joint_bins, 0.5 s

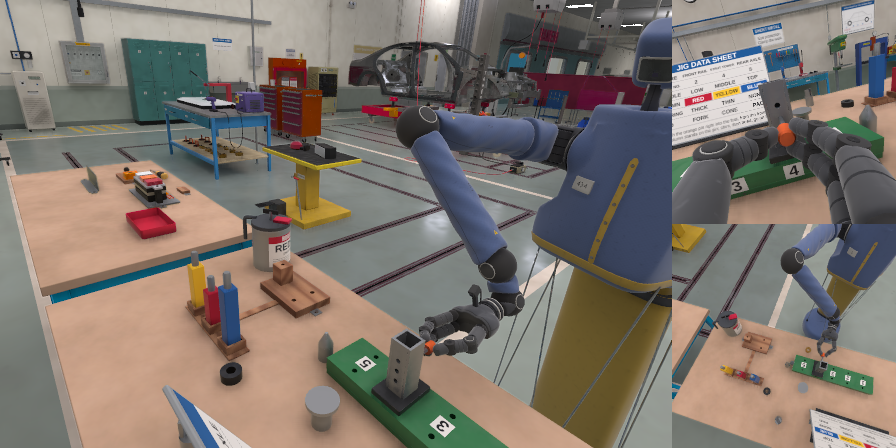R joints 100 3 -132 114 -22 -93 -99, 799 163 116, 97 23 -8, 20 -94 -28, 9, tips 0 -17 176, 15 15 178, -15 14 178. Torso joints 822. Base. Camera 1260 673 657, -36 -85 -39, -93 38 5

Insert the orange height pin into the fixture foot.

130 126 127 123 128 133 130 0 128 128 128 128 128 128 128 128 128 128 128 128 128
